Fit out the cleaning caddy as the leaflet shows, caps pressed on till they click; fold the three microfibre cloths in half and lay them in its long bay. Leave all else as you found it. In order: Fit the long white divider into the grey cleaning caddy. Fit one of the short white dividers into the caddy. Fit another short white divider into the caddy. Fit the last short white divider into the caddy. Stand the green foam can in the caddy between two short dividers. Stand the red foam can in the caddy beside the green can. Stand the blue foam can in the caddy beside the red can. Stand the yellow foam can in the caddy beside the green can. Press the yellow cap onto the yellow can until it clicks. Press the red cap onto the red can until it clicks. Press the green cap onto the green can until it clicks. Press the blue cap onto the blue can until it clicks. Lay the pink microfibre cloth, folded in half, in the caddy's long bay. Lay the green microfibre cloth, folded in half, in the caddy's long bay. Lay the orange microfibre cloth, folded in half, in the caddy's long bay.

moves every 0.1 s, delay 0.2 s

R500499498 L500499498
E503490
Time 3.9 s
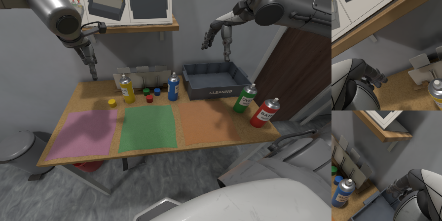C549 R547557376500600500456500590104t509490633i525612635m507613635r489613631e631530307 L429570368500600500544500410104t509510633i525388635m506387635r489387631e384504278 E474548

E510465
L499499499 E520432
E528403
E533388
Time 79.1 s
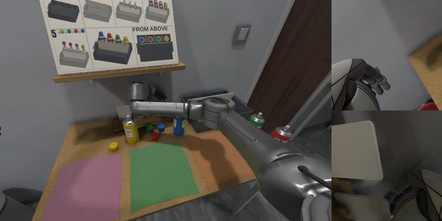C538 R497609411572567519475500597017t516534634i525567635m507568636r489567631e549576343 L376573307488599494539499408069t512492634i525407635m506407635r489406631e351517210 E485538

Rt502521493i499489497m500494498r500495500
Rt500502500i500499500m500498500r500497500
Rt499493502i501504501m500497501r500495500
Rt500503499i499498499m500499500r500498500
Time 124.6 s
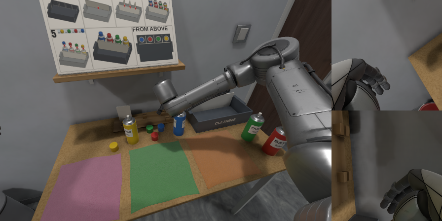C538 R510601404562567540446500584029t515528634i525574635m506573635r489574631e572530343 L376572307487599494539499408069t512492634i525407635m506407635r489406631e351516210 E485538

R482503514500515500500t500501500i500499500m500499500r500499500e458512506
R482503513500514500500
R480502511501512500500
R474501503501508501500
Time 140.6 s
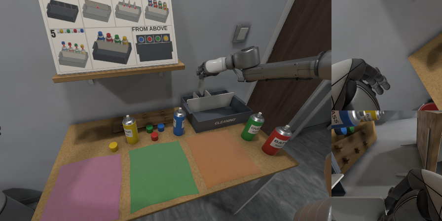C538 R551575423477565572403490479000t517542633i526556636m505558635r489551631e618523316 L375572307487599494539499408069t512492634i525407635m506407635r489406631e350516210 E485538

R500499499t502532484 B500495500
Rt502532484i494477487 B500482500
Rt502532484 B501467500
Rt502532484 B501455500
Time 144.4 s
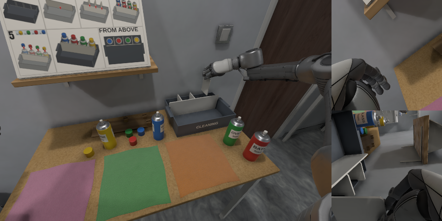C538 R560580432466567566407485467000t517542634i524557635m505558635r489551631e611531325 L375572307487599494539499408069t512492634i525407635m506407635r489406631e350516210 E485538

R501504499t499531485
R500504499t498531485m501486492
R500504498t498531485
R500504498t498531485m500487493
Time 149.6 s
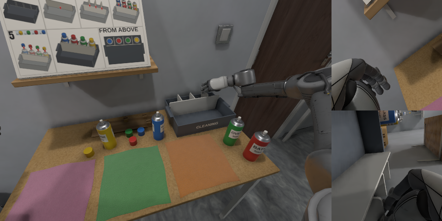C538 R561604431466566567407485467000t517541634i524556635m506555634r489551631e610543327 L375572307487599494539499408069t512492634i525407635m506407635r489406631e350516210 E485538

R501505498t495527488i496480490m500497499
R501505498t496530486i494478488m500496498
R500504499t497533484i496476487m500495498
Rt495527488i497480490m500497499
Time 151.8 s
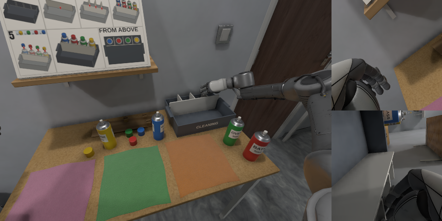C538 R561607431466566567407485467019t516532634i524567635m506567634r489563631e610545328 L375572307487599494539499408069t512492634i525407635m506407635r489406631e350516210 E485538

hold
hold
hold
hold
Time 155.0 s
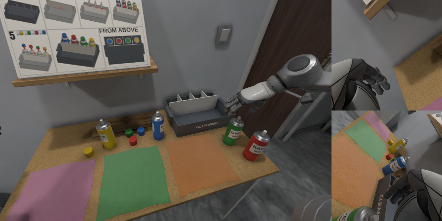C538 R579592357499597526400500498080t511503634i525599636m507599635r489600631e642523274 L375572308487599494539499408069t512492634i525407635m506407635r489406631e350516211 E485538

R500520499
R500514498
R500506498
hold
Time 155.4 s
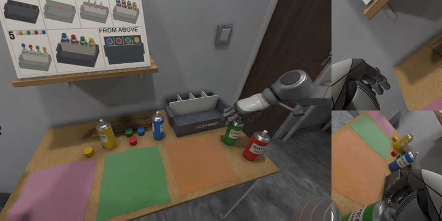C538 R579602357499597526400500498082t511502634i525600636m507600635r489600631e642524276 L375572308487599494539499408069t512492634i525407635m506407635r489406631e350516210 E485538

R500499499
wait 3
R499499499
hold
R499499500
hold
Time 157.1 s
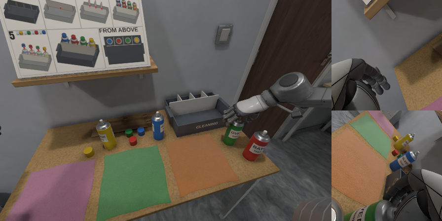C538 R579602357499597526400500498055t512513634i525585636m507584635r489585631e641524277 L375572308487599494539499408069t512492634i525407635m506407635r489406631e350516210 E485538

Rt500499500i500499500m499500500r500495500
Rt501514498i499494499m500498499
Rt502529494i499486497m500494497
Rt504539490i498479495m500489497
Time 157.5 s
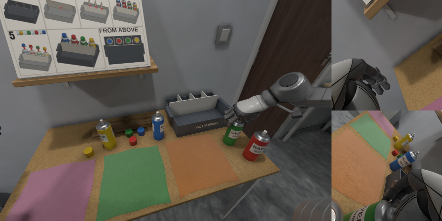C538 R579602357499597526400500498052t513514634i525583636m506582636r489578631e641524277 L375572308487599494539499408069t512492634i525407635m506407635r489406631e350516210 E485538

Rt503537491m500489497
Rt503538489i498474493m500485496r500497500
Rt503538489r500496500
Rt503539489i498475494
Rt503539489
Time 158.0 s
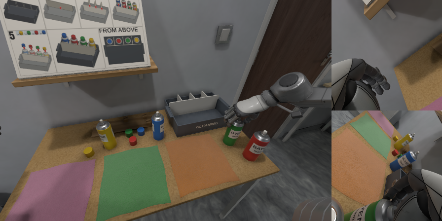C538 R579602357499597526400500498049t513517634i525583636m507582635r489577631e641524277 L375572308487599494539499408069t512492634i525407635m506407635r489406631e350516210 E485538

Rt503539489
R500497498t503539489
R500492498t503539489
R500484499t503539489
R499476500t503539489
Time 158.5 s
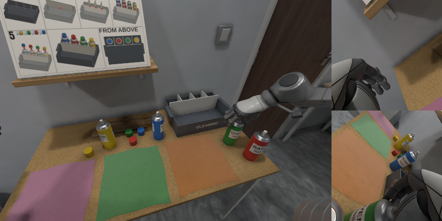C538 R579602357499597526400500498049t513517634i526582636m507582635r489574631e642524276 L375572308487599494539499408069t512492634i525407635m506407635r489406631e350516210 E485538

R497472502t503539489
R493471507t504539489
R490472512t504539489
R487474515t504539489
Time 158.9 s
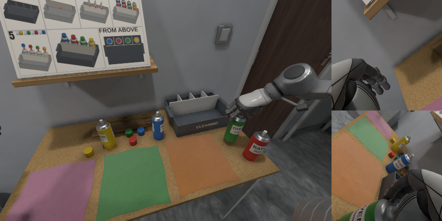C538 R578592358499596526400500498049t513517634i526582636m507581635r489574631e641523276 L375572308487599494539499408069t512492634i525407635m506407635r489406631e350516210 E485538

R486474516500499500500t504539489
R486474516t504539489
R486476516t504539489
R486476517t504539489
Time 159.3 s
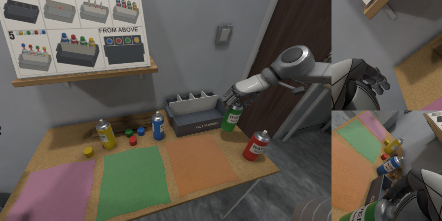C538 R573581365499597526400500497049t513517634i526582636m507581635r489574631e638520283 L375572308487599494539499408069t512492634i525407635m506407635r489406631e350516210 E485538

R486480519t504539489
R488486523t504539489
R490493527t504539489
R490496529501501500500t504539489
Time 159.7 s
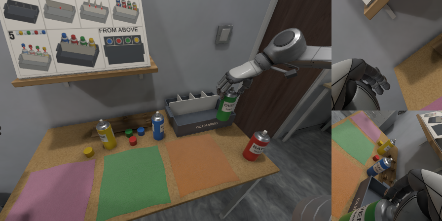C538 R566572375499597526400500497049t513517634i526582636m507581635r489574631e633517292 L375572308487599494539499408069t512492634i525407635m506407635r489406631e350516210 E485538

R490497529501502500500t504539489
R490497529t504539489
R491497529501501500500t504539489
R491497530501502500500t504539489
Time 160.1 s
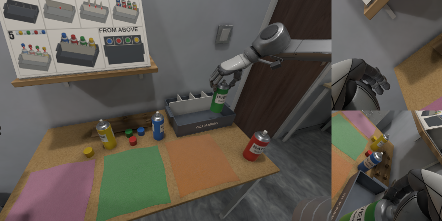C538 R563571387499597525400500498049t513517634i526582636m507581635r489574631e626516303 L375572308487599494539499408069t512492634i525407635m506407635r489406631e350516210 E485538

R490497530t504539489
R490497530501501500500t504539489
R491498529t504539489e475501526
R491498529501499499500t504539489
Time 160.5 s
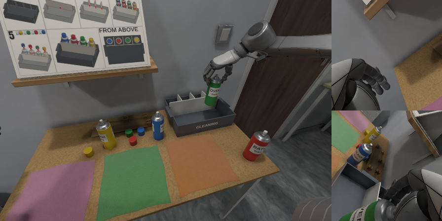C538 R559571400499597525400499500049t513517634i526582636m507581635r489574631e617517314 L375572308487599494539499408069t512492634i525407635m506407635r489406631e350516210 E485538

R491499529501497499500t504539489
R492501530501496500500t504539489i497475494
R493501528501496500500t504539489
R493501524501496499500t504539489
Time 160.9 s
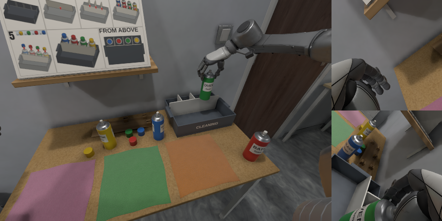C538 R555571414499597525400500497049t513517634i526582636m507581635r489574631e605520326 L375573307487599494539499408069t512492634i525407635m506407635r489406631e350516210 E485538

R494500518501497499500t504539489
R496499513t504539489
R498498507501499500500t504539489
Rt504539489
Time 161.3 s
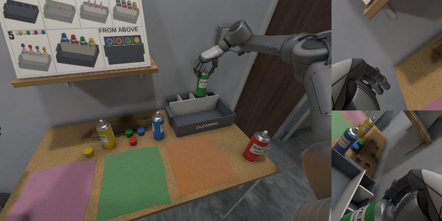C538 R552572424498597525400500492049t513517634i526582636m507581635r489574631e594526334 L376573307487599494539499408069t512492634i525407635m506407635r489406631e350516209 E485538

Rt504539489
Rt504539489
Rt504539489
Rt504539489
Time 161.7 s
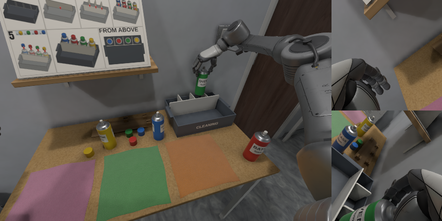C538 R552572426497597526400500491049t513517634i526582636m507581635r489574631e593526335 L376572307487599494539499408069t512492634i525407635m506407635r489406631e350516209 E485538

Rt504539489
R501498498t504539489
Rt504539489
Rt504539489
Rt504539489
Rt504539489
R500499498t504539489
R500502498t504539489
R500506498t504539489
R500511498t504539489
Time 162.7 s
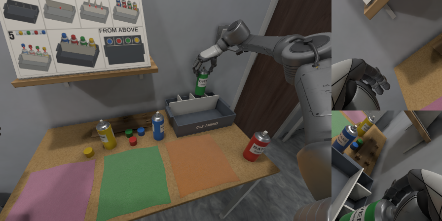C538 R552572426497597526400500491049t513517634i526582636m507581635r489574631e593526335 L376573307487599494539499408069t512492634i525407635m506407635r489406631e350516209 E485538

R500515498t504539489
R501518498t504539489
R501520498t504539489
R500520498t504539489
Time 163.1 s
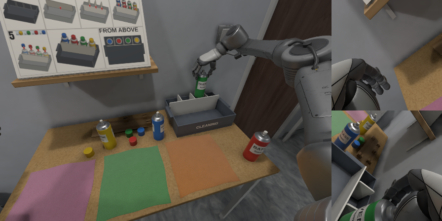C538 R552580426498597526400500491049t513517634i526582636m507581635r489574631e594529335 L376572307487599494539499408069t512492634i525407635m506407635r489406631e350516209 E485538

R500521498t504539489m500486497
R500520498t504539489
R500520498t504539489
R500518498t504539489i497474493
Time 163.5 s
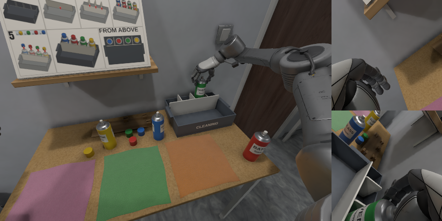C538 R552589426497597526400500491049t513517634i526582636m507582636r489574631e596534335 L376572307487599494539499408069t512492634i525407635m506407635r489406631e350516209 E485538

R500515499t504539489
R500510499t504539489
R500507498t504539489
Rt504539489m500486496
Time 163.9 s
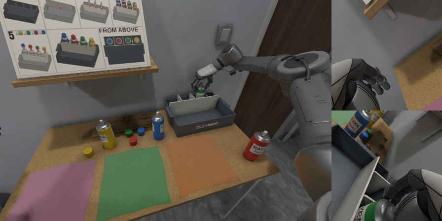C538 R552597426497597526400500491049t513517634i526582636m507582636r489574631e596538336 L375572307487599494539499408069t512492634i525407635m506407635r489406631e350516209 E485538

Rt504539489
Rt504539489
Rt504539489
R500499498t505539489
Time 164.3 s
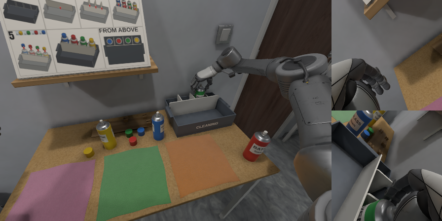C538 R552598426497597526400500491049t513517634i526582636m507582636r489574631e596538336 L376572307487599494539499408069t512492634i525407635m506407635r489406631e350516209 E485538

R500501498t505539489
R500502499t505539489
R500503499t505539489
R500503498t505539489
R500503498t505539489
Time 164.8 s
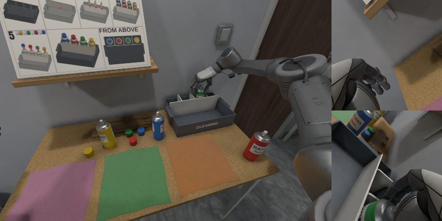C538 R552600426497597526400500491049t513517634i526582636m507582636r489574631e596539336 L375572307487599494539499408069t512492634i525407635m506407635r489406631e350516209 E485538

R501503498t505539489i496474493
Rt505539489
R500498499t505539489
Rt505539489
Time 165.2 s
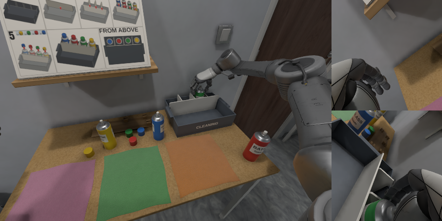C538 R552601426497596526400499491049t513517634i525582635m507581636r489574631e596540336 L376573307487599494539499408069t512492634i525407635m506407635r489406631e350516210 E485538

Rt505539489
Rt505539489i498475494
Rt505539489
Rt505539489
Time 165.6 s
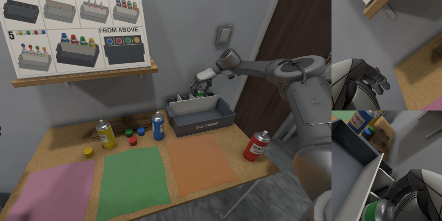C538 R552601426497597526400500491049t513517634i524582636m507581636r489574631e596540336 L375573307487599494539499408069t512492634i525407635m506407635r489406631e350516209 E485538

R500499499t503530493i498481496m500489497
Rt501510499i499493499m500496499
R500499498t500499500i500501500m500501500
Rr500501500
Ri500501500m500501500r500502500
Rt500501500i500501500m500501500
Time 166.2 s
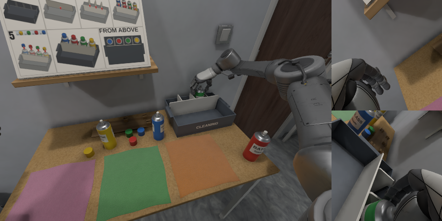C538 R552601426497597526400500491052t513514634i525583636m507582636r489574631e596540336 L375572307487599494539499408069t512492634i525407635m506407635r489406631e350516210 E485538

Rt500498500i499503500m500503500r500504500
Rt499495500i499507500m500507500r500508500
Rt499493500i500509500m500509500r500514500
Rt499496500i500506500r500513500
Rt500499500i500502500m500503500
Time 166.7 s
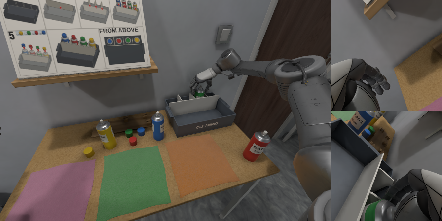C538 R552601426497597526400500491061t512511634i524589636m507588636r489581632e596540336 L375573307487599494539499408069t512492634i525407635m506407635r489406631e350516210 E485538

Rt500501500i500499500
hold
Rt500501500
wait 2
R500493499
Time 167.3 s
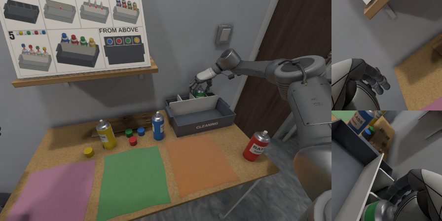C538 R552601426497597526400500491067t512509634i525592636m507592636r489592632e596540336 L376573307487599494539499408069t512492634i525407635m506407635r489406631e350516210 E485538

R501486498r500501500
R501477498
R501471497i500501500
R502468494
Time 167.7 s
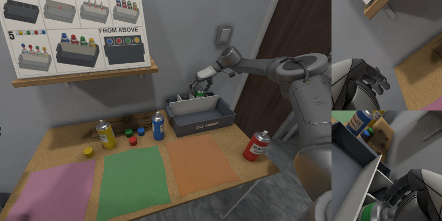C538 R552594426497597526400500491067t512509634i525592636m507592636r489593632e596537335 L375572307487599494539499408069t512492634i525407635m506407635r489406631e350516210 E485538

R504469490m499501500r500501500
R509476481
R513484471t500499500
R516488467
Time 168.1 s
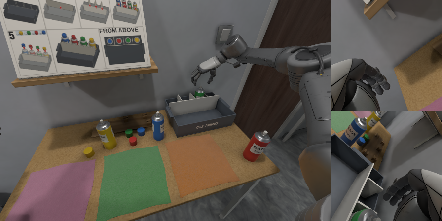C538 R555582419498596526400500491068t512509634i525593636m506593636r489594632e601529331 L376573307488599494539499408069t512492634i525407635m506407635r489406631e351516209 E485538

R516489466i500501500r500501500
R516491466
R517494466t500499500i500502500m500501500r500501500
R517497466i500501500r500501500e523492474
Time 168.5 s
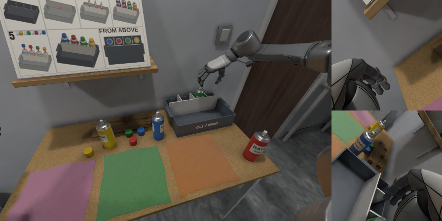C538 R560579407498596527400500491069t512508634i525594636m506593636r489594632e615523319 L375572307487599494539499408069t512492634i525407635m506407635r489406631e350516210 E485538

R517498465499499500500t500498500i500501500m500502500r500502500
R518500465i500501500r500501500
R519500465499499501500t500498500i500502500m500502500r500501500
R519500465499498501500r500501500
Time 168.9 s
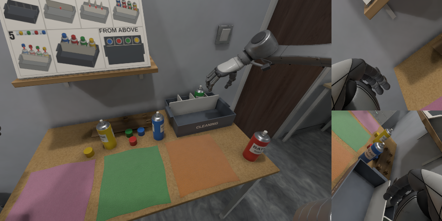C538 R569578390498596527400500491072t511507634i525595636m506595636r489596632e626520306 L375572308487599494539499408069t512492634i525407635m506407635r489406631e350516210 E485538

R518500466
R517500466499499500500t500499500r500501500
R517501466t500498500i500501500m500502500r500502500
R518500465499499500500
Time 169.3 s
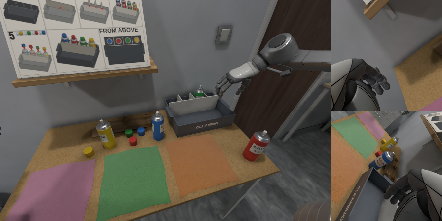C538 R575578378497596527401500489074t511506634i525596636m506596636r488597632e634521293 L375572308487599494539499408069t512492634i525407635m506407635r489406631e350516210 E485538

R519500465i500502500
R518500466499499500500
R517500466t500498500i500502500m500501500r500501500
R518500466499499500500
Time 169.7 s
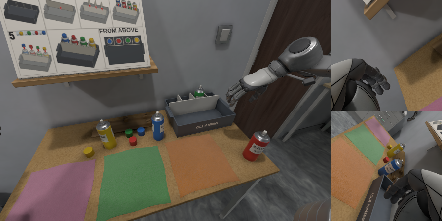C538 R583579363497596526401500488077t511504634i525598636m506598636r488598632e641522278 L375572308487599494539499408069t512492634i525407635m506407635r489406631e350516210 E485538

R518501465m500502500r500502500
R517502466500499500500e508507466
R516504467
R512512471499501500500
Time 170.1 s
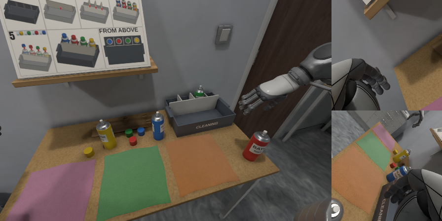C538 R591580348497596527401500487080t511503634i525599636m506599636r488600632e645524262 L375572308487599494539499408069t512492634i525407635m506407635r489406631e350516210 E485538

R509523475499503500500
R505529482499503500500
R503531489499502500500
R501530494
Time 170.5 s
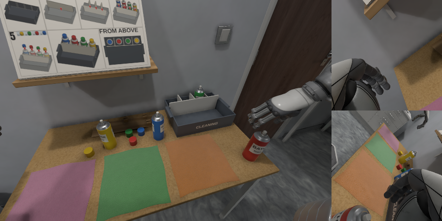C538 R595590337498597526400500490080t511503634i525599636m506600636r488600632e646526251 L375573308487599494539499408069t512492634i525407635m506407635r489406631e350516211 E485538

R500526498e501503505
R500520499
R500514499
R500507498
